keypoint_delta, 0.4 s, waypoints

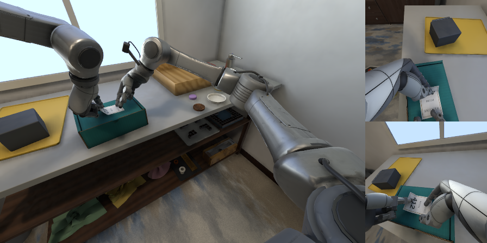R -236 286 470, -38 70 -61, -57 34 75, 14, tips 15 29 134, 16 72 135, 7 47 80, -11 43 71. L -299 286 439, 5 75 66, 59 -56 59, 0, tips 17 -42 134, 18 -54 135, 7 -49 68, -11 -46 60. Base. Head -22 38. Camera 392, 0 62 78, 100 0 0

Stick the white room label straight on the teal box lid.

R500513498502498497497501504t499500500i500500500m500500500r500500499 L500500500503498503498503498t504489496i501506498m500500500r500500500 B500500500
